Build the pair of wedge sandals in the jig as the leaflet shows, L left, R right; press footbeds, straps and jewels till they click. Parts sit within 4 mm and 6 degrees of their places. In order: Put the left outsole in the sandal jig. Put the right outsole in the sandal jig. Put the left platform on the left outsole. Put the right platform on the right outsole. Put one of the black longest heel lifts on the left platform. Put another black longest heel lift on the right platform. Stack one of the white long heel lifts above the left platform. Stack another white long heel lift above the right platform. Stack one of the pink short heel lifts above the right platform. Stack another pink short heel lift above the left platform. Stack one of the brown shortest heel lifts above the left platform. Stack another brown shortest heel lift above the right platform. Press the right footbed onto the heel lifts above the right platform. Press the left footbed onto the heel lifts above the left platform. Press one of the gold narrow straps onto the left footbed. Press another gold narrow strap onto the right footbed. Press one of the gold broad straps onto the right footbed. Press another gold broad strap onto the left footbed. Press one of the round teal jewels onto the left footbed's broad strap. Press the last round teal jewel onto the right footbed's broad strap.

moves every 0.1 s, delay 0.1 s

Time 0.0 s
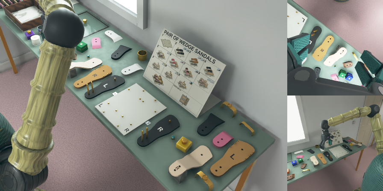C545 R397707546500600500413500549112e440620438

hold
B504500495
B514500482
B527499465
B539498451
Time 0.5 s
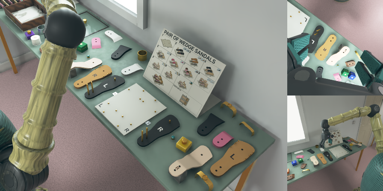C545 R408707548501600500416500554112e445620437

R503501500 B547498441
R502500500 B551497436
B552497435
B548497440
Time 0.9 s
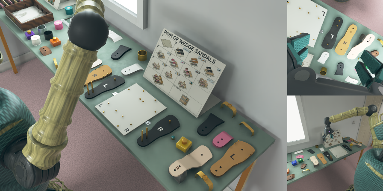C545 R443707550500600500426500567112e458620435

B541498449
B530499464
B517499480
R496499500
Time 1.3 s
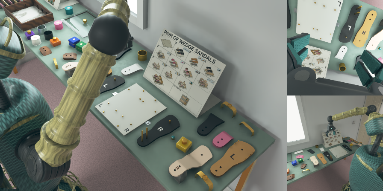C545 R471708548500600500435500576112e473620431

hold
hold
hold
hold
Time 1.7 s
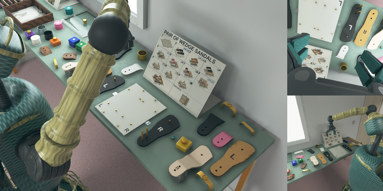C545 R472707548500600500436500577112e473620431

hold
hold
hold
hold
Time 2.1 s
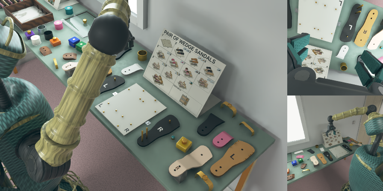C545 R472707548500600500436500577112e473620430

R499501500
R498503500499500500500
R496506501e506504504
R494510501498499500500e511508506
R493514500497499500500e512510508
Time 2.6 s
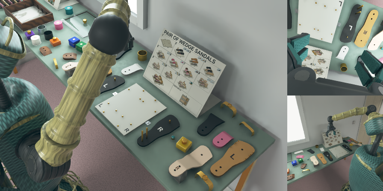C545 R470709548500600499436501576112e476622432

R492516500497499500500e513511509
R489518501497499500500e516513511
R488520501497498500500e518516513
R488521501496498500500e519518514
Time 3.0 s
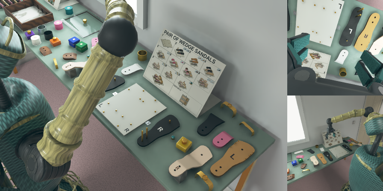C545 R467716548500600495434504575112e480626435

R486522500496498500500e521521515
R484523500497498500500e522523515
R484523500498499500500e523526516
R484522500498499500500e524528516
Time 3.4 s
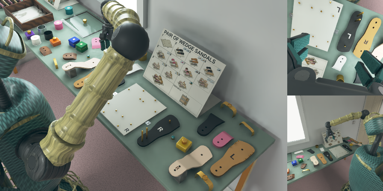C545 R460727548501599489432509573112e492637443

R484521500498498500500e524530516
R484520500e523531516
R484519500500499500500e523533515
R485517500e522533514
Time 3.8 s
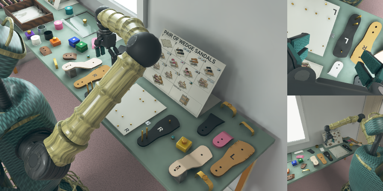C545 R453736548502599487430510571112e502651450

R486516501501500499500e522535513
R487514501502501500500e520535512
R488512501502501500500e519534510
R490510501503501500500e517533509
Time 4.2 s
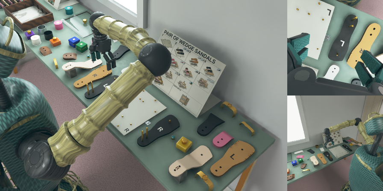C545 R447742549502599489431509572112e510666456

R490509501503501500500e515532508
R491507501503501501500e513530507
R493505502503502501500e512528506
R495505502503502501500e511527505
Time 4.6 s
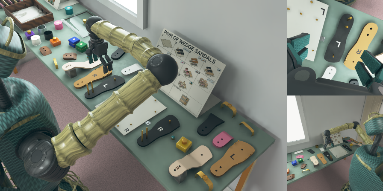C545 R443746549502600493432506573112e515676458

R496504501503502501500e509524504
R496503501503502500500e507520503
R497502501503502500500e505517503
R498502501e504513502
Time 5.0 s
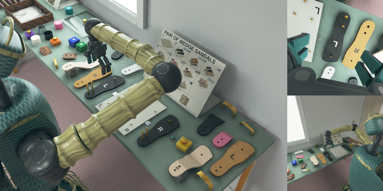C545 R441747550501600498435502576112e520688460

R499502500501501501500e503510501
Re502507501
R499500500
hold
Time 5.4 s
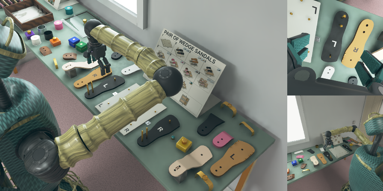C545 R440748550500600500436500576112e521691460

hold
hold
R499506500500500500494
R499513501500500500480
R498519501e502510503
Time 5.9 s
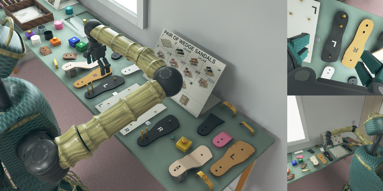C545 R440749550500600500436500576112e521692460

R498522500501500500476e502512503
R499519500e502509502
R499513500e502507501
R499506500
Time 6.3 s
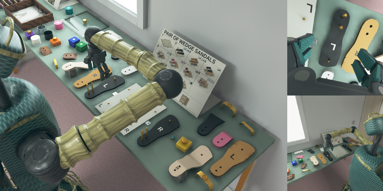C545 R440758550500600500435500576089e522696462

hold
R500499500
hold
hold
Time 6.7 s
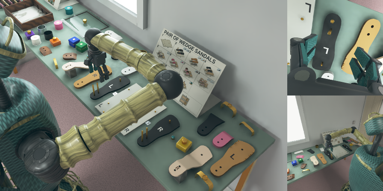C545 R439759550500600501435499576088e522697462

R504498500
R508496499
R513497497
R516500497
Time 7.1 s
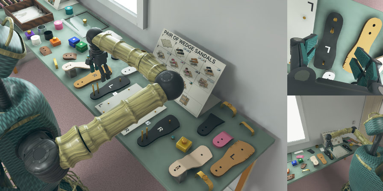C545 R443758550500600501436499576088e523696459

R513502498e506505492
R508503499
hold
hold
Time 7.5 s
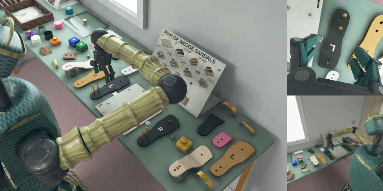C545 R447759549500600501436499576088e525698457

R500500500
hold
R500501500
R500508500
R500517500
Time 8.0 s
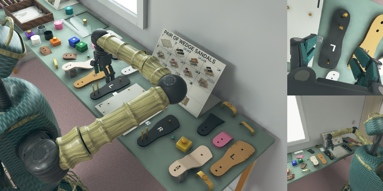C545 R447760549500600501436499576088e525698457

R500525500e503514502
R500530500e503517503
R500532500e503518503
R500529500e502516503
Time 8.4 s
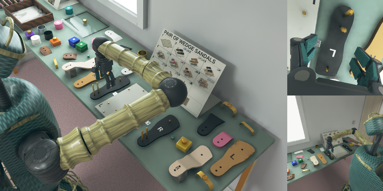C545 R447773549500600501435499576088e526705458

R500524500e502513502
R500517500e501509502
R499512500e501506501
R500510500e500504501
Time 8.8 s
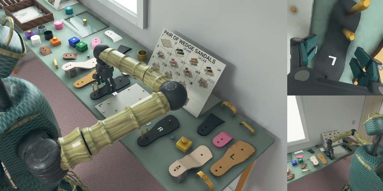C545 R447781549500600500435499576088e527708459

R500505500e500504501
R500501500
hold
R500500500500500500489
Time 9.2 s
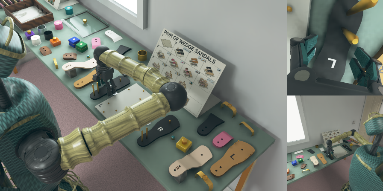C545 R447783549500600501435499576088e527710459

hold
hold
hold
hold
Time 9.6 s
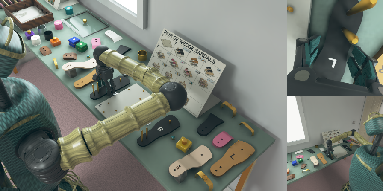C545 R447783549500600500436500576077e527710459

hold
R500501500501500500477
hold
hold
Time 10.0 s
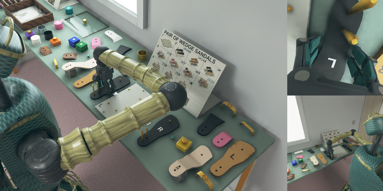C545 R447783549501600501435500576073e527710459

hold
hold
hold
hold
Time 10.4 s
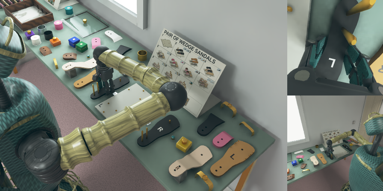C545 R447783549501600501435499576057e527710459

hold
R500495500499500500497
R500486500
R501473498e501488494
R504464494e503484488
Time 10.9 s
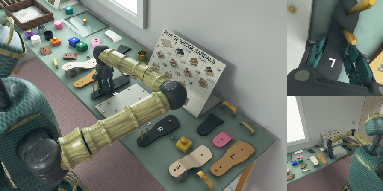C545 R447780549501600500435500576056e526707459

R514464483e508482476
R523469472e515485462
R530480463500501500500e519493453
R533493461e519500450
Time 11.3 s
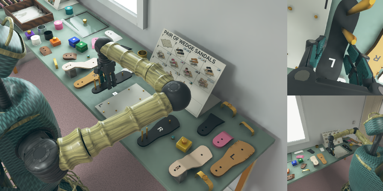C545 R455764540501600501436500577056e532700443

R529506465e517507455
R524514471e513510464
R516521481e509512477
R509524489e506514488
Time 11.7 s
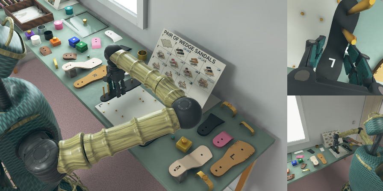C545 R465767526500600501436499577056e537703429

R504520495500500499500
R501513498
R500506500
hold
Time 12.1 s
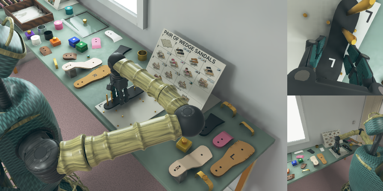C545 R468775523501600501436500577056e538708426

hold
R499499500
hold
hold
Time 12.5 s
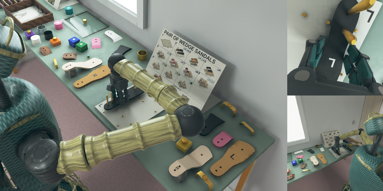C545 R468776523501600501436500577056e538708426

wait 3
R499501500
R498504500
R498506500500499500500
R499507500
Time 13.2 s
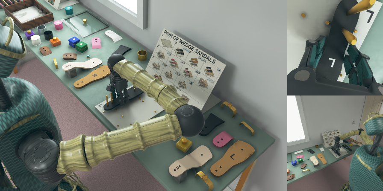C545 R467777523501600501436500577056e538708426

R499507500
R500506500e502507499
R500503500e501506500
R500501500e501502499
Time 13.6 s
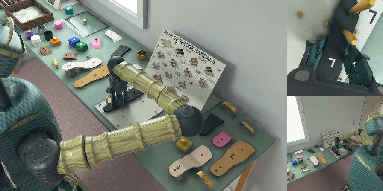C545 R467780523501600501435500576056e539710427

Re500499500
hold
R500500500500500500528
hold
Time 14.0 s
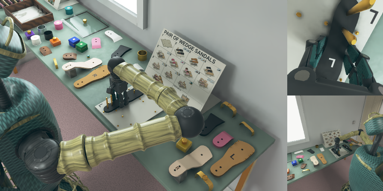C545 R467780523501600501435500576056e539710427

hold
hold
R499498501
R499491500
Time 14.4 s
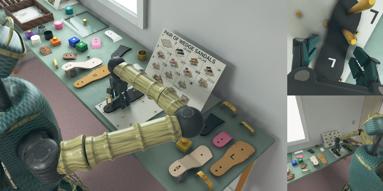C545 R467780523501600501435500576084e539710426

R501482499
R506470493e501487486
R513462485e502485475
R523465472e505488458
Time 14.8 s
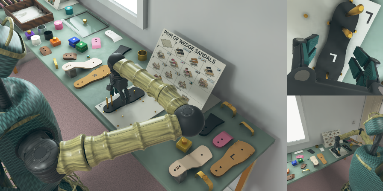C545 R469770521501600501435500576084e539705420

R533472463e506493444
R539481457e506500435
R540488454499501501503e503505434
R540494454e500508434
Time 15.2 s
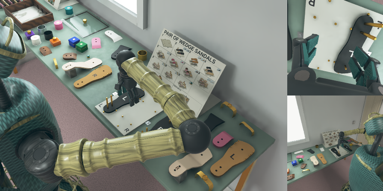C545 R482760507501600502435499576084e540703401

R540498454e496510436
R540500455e493512439
R537500458e491512444
R531500464e490510454
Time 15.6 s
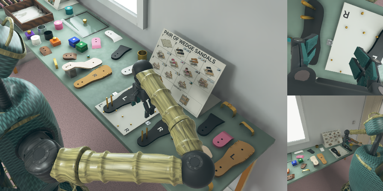C545 R499758487500600501436499577087e538708372

R525500471499501499500e491509465
R517502481e494507478
R510504489
R505503496
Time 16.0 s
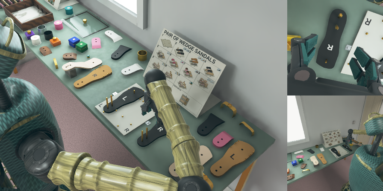C545 R510758474500600501437499577087e534712355

R501501499
hold
hold
R499508501
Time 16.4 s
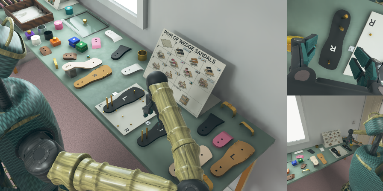C545 R511759472500600501437500577087e534712354

R499517502
R500525502500500501500
R500529502e502513500
R500531501e502515500
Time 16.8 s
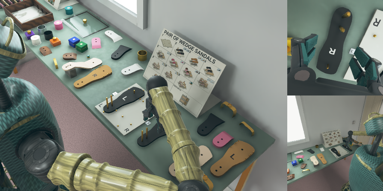C545 R511768473500600500437499577087e534714354

R500530501
R500523500
R499516500
R499512500
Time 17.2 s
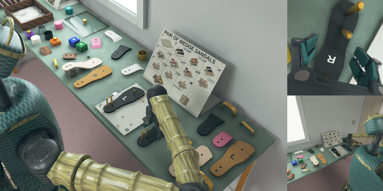C545 R511780473500600501437499577087e535720354

R499509501
R500505501
hold
hold
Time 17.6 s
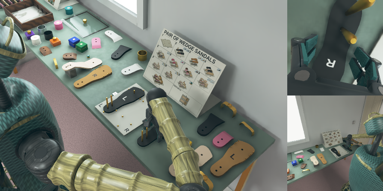C545 R511783473500600501437499577087e535720355

R499499500500500500491
hold
hold
hold
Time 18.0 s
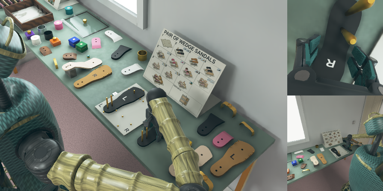C545 R511783473500600501437499577078e535720354

R500500500500500500477
hold
hold
hold
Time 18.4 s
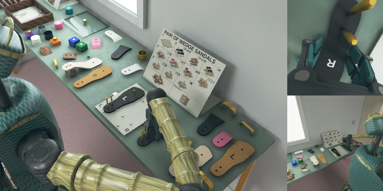C545 R511783473500600501437499577061e535720354

R500501500499500500493
hold
hold
hold
